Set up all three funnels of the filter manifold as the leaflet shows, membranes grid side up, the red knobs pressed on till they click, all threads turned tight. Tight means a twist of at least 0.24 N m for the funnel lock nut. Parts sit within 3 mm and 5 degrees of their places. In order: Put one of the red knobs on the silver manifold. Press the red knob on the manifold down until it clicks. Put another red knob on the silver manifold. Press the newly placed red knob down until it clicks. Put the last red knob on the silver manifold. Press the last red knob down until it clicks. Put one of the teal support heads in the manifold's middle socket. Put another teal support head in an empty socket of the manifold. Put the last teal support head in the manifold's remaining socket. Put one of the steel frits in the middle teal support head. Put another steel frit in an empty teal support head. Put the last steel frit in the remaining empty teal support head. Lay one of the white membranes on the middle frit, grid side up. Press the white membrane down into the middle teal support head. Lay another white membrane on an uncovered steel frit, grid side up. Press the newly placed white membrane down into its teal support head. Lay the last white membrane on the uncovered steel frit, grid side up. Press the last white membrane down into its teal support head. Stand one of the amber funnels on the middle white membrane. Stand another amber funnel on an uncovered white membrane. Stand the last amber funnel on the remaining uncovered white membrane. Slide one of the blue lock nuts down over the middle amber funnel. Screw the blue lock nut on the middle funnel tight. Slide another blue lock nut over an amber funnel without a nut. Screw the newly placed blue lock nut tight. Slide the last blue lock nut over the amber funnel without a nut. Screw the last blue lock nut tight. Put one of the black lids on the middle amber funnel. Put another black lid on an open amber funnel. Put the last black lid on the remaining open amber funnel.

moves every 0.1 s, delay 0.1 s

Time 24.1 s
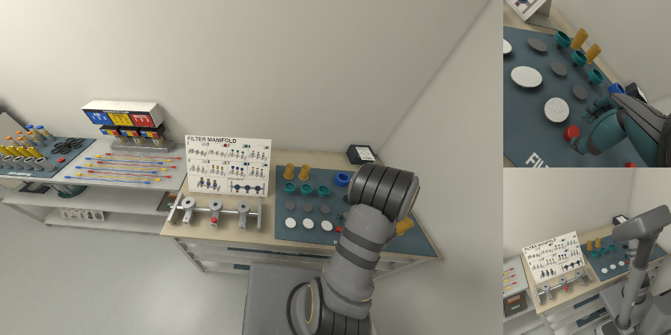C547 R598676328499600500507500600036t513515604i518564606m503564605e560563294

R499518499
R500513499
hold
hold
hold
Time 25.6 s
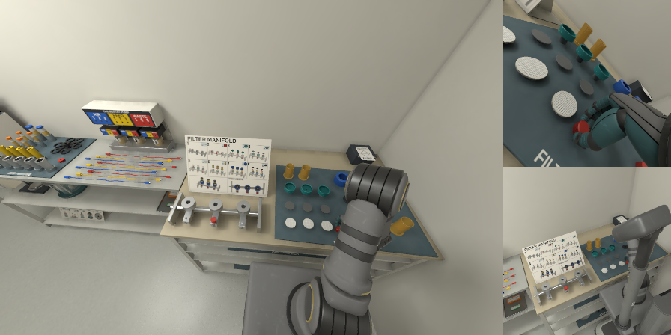C547 R598681328499600500507500600020t513522605i518555606m504556605e562566298

Rt501508498i500495499m500498499
R499494501
R497485502500499500500t501506499
R488475508500495500500
R474470516500489499500
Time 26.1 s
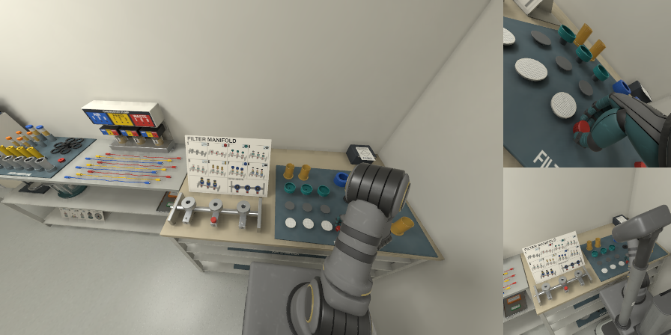C547 R597678328499600500506500600018t513524604i518554605m503556605e560564295

R459471525500484500500
R449477530500480500500
R444483532500478500500
R443486532500477500500
R442488530500476500500
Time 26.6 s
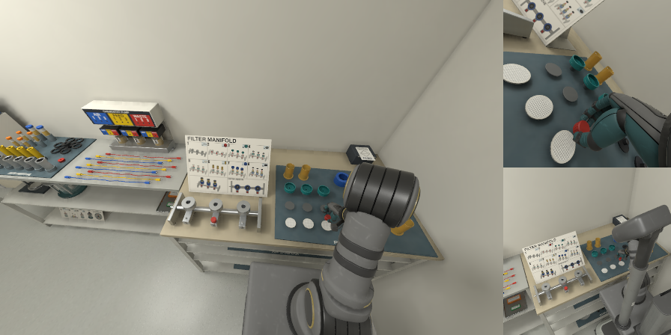C547 R580669338500600500483500598018t513524604i518554605m503556605e551557288

R441488527500476501500
R441489523500476501500
R441488519500476501500
R441488515500476500500
R441488511500476500500
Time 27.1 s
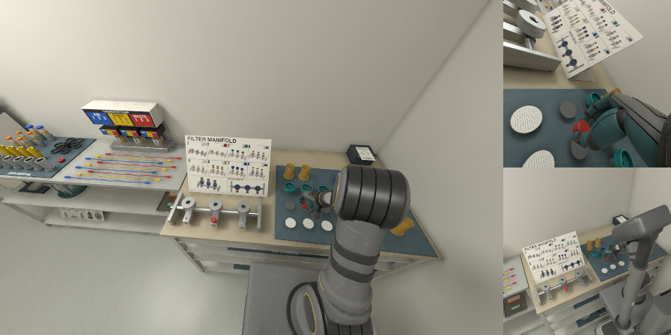C547 R553664349500600499448500585018t513524604i518554605m503556605e546555286

R442488506501476500500
R442489501500476501500
R442489495500476501500
R442489490500476501500
R441488483500476501500
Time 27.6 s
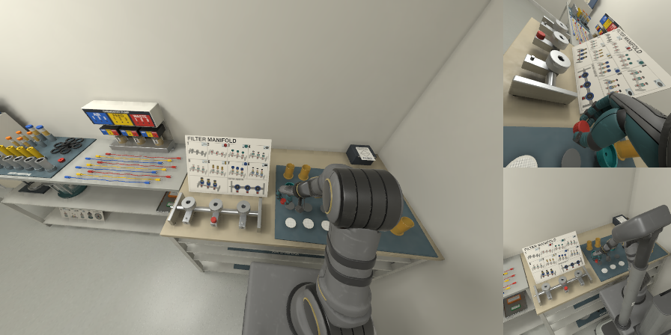C547 R529659349500600500422500563018t513524604i518554605m503556605e541554284

R441488477500476501500
R442488472500477500500
R442489470500477500500
R442492470500477500500
R443497470500477501500e486499495
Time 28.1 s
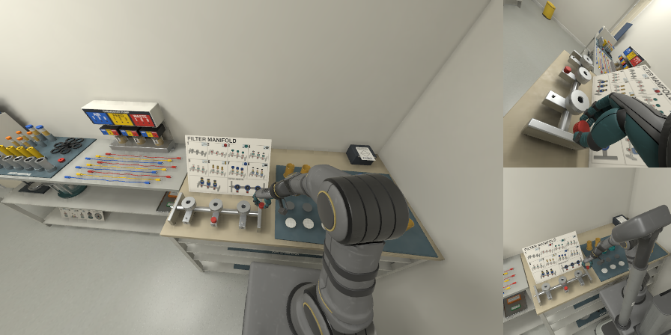C547 R505655338500600500406500534018t513524604i518554605m503556605e538552278

R452505474500480501500e485502501
R467513482500486501500
R482516490500492501500
R493512496
hold
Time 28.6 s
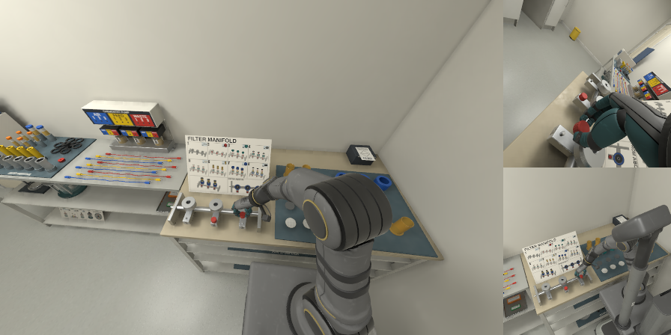C547 R492659331499600500401499515018t513524604i518554605m503556605e533554280

R500501500
hold
hold
hold
hold
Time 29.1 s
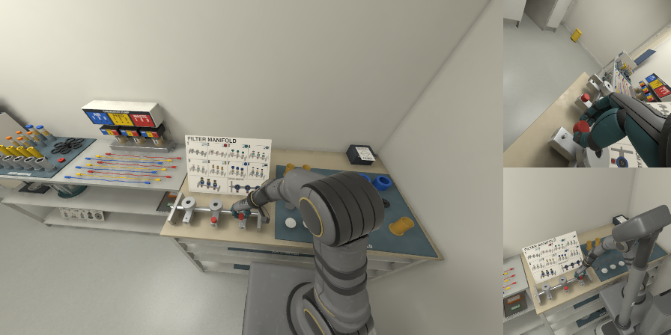C547 R491659331499600500401499515018t513524604i518554605m503556605e533554280

hold
hold
hold
hold
hold
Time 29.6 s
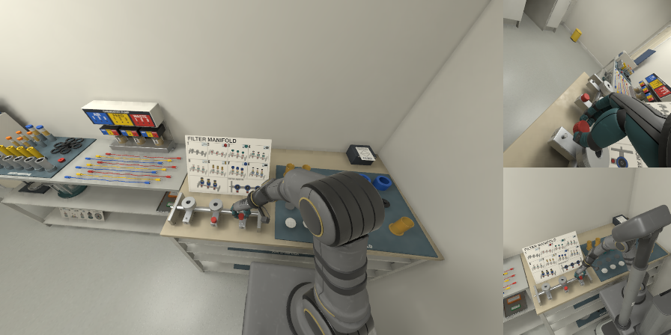C547 R491659331499600500401499515018t513524604i518554605m503556605e533554280

hold
R503507499
R503514498
R503520497
R502521498
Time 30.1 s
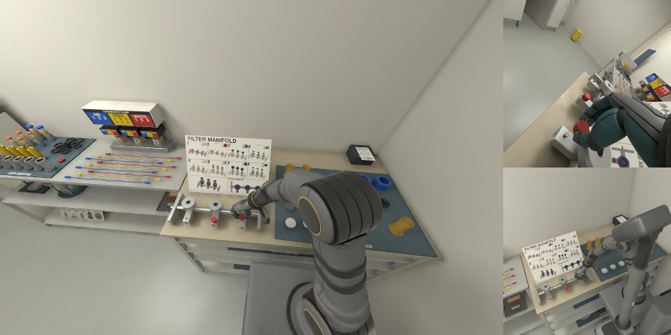C547 R492662330499600500401499515018t513524604i518554605m503556605e532555283

R502519499
R502516500
R501514500
R501512500
hold
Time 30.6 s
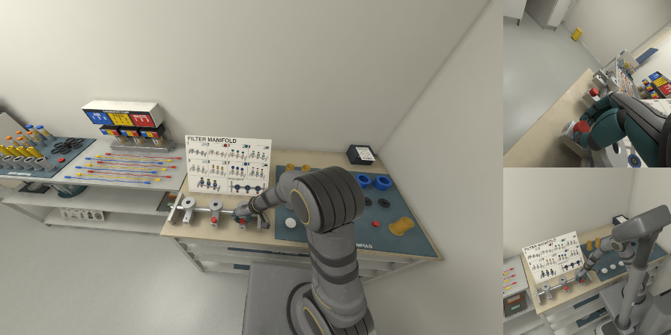C547 R492669330499600500401499515018t513524604i518554605m503556605e530558287

hold
R501501500
hold
hold
hold
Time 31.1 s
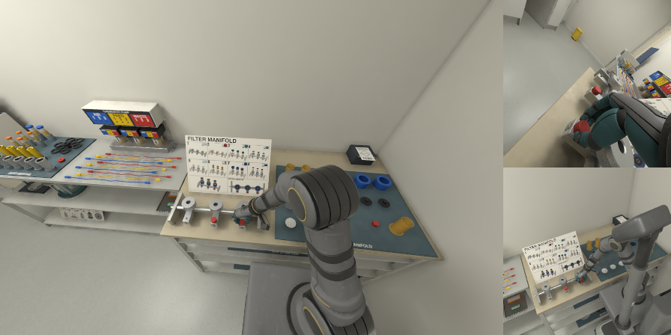C547 R492671330499600500401499515018t513525604i518554605m503556605e530558288

Rt501503499i500497499m500499500
R501499500t500499500i500499500m500499500
Ri500501500m500501500
Rt500498500i500502500m500502500
Rt500498500i500502500m500503500
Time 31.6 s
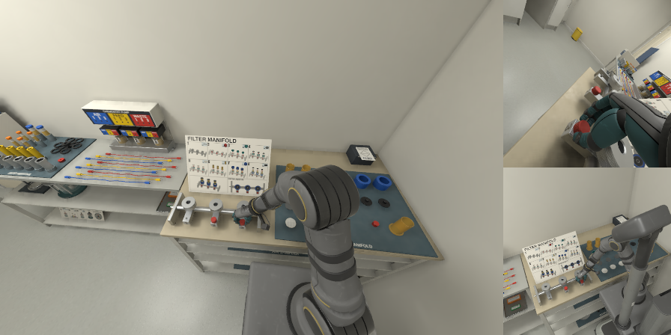C547 R492671330499600500401499515020t513523604i518556606m503557605e530558288

Rt500497500i500503500m500503500
Rt500494500i500507500m500506500
Rt500494500m500504500
hold
hold
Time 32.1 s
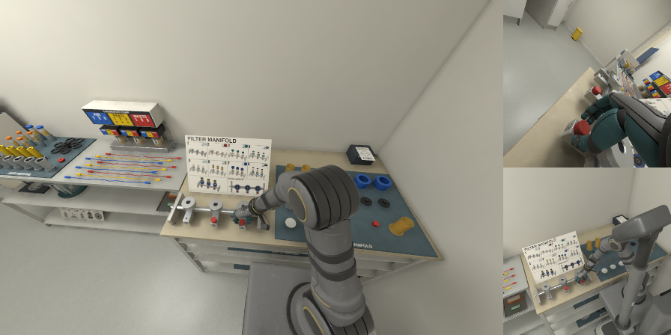C547 R492671330499600500401499515033t513517604i518563606m503563605e530558288

hold
hold
hold
hold
R500494501
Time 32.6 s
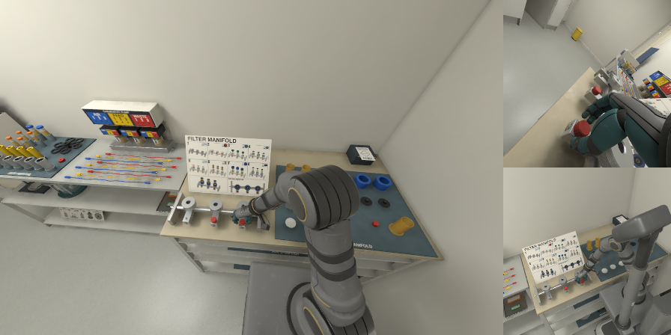C547 R492671330499600500401499515035t513516604i518564606m503563605e530558288

R500487501
R494484502
R485488504500500499500
R479495505
R481501505
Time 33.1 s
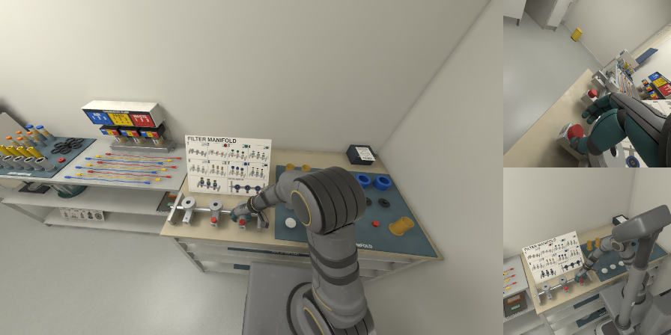C547 R488666331500600500401500515035t513516604i518564606m503563605e530557285

R487506503
R494510502
R498512501
R501515501
R501517501
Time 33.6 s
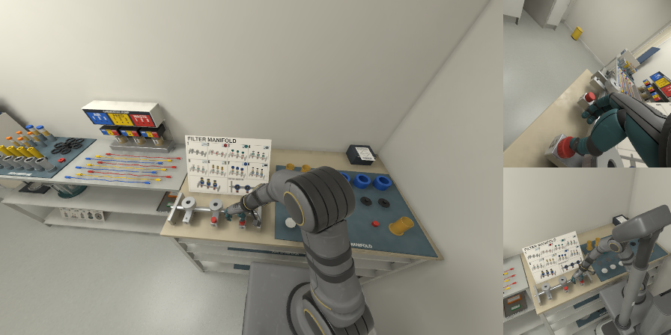C546 R484668332501600500401501515036t513514604i518564606m503563605e528559288

hold
hold
R500501502500500500500t499501502i500501500m500501500
hold
Rm500501500
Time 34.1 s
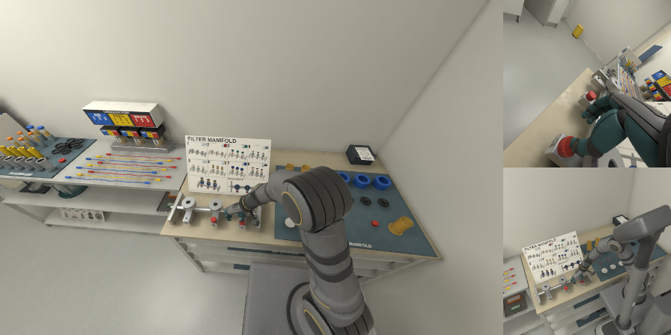C547 R485668332503600500401503515037t514514605i518564606m503564605e527558287

hold
R501502501
R501501501
Rt497502500
R501499500
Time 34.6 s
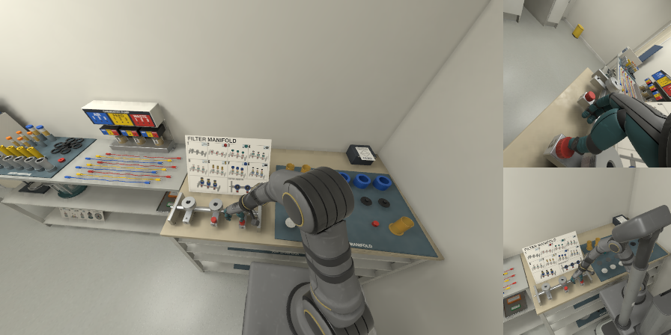C547 R484668332502600500401502516038t514514605i518564606m503564605e528558287

Rt497503499i500499499
Ri500499500
R502498500
R503490501t501499500
R506479501500501500500
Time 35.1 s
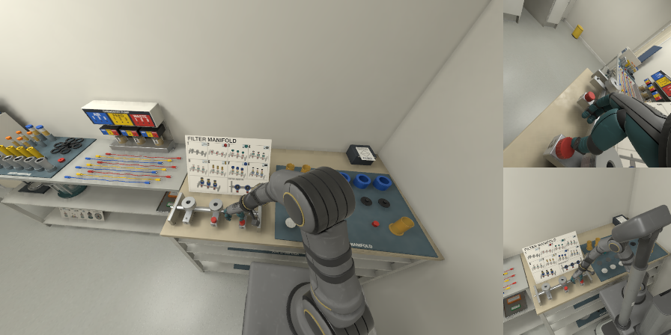C547 R485667332502600500401502515035t511516605i518564606m503564605e528558286

R519470504500506500500
R536467507500512500500t501499500
R553472510499517501500
R564481512499521501500
R569492513499522500500
